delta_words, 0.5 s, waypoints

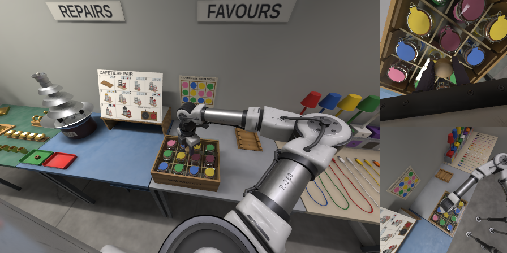R -7 506 383, 2 100 -4, 60 -4 -80, 33. Base. Camera 1413, 0 67 74, 100 0 0

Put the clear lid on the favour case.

R left 1 down 13 tipaway 0 close 33
